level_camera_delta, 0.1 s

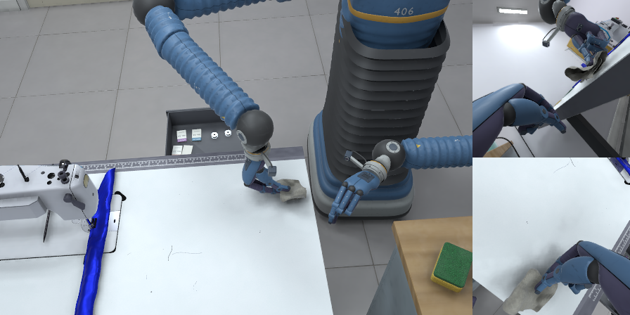R 60 1020 730, 64 77 1, -77 64 -3, 1, tips 16 23 145, 16 41 142, 6 38 68, -9 35 58. L 198 1053 656, -51 64 -57, 43 77 48, 2, tips 17 -29 144, 15 -58 143, 6 -34 82, -9 -31 70. Camera 1148, -4 77 64, 100 5 0

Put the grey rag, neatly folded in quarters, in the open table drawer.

R500500500500500500499t499514500i502488494m500499499r500500500 L500500500500500500499t498504499i500500500m500500500r500499500
